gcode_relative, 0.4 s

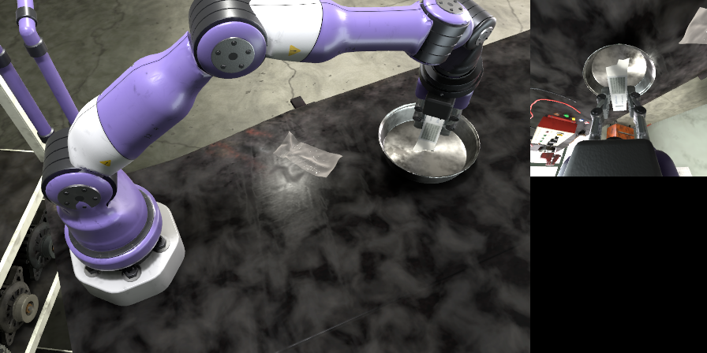R 453 -37 1023, 18 16 -97, -67 74 0, 24. Camera 81 -385 1545, 19 56 -81, 92 -39 -6

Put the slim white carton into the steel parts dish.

G91 G1 X20.6 Y-7.4 Z-21.4 A0.6 B0.0 C-10.3 S16.3
